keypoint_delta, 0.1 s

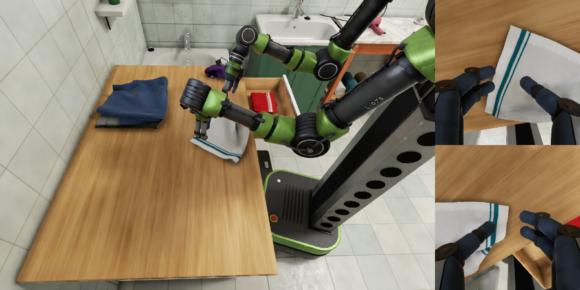R 72 633 809, -8 100 2, 49 2 87, 32, tips 0 -25 146, 12 24 146, -12 24 146. L -27 629 567, 0 100 0, 30 0 95, 32, tips 0 25 145, 12 -24 146, -12 -24 147. Base. Camera 1564, 3 78 62, 100 -3 0

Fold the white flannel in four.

R498509491509500501508500491t500500500i500500500m500500500 L482508510508500502494500498t500501500i500499500m500500500 B500500500
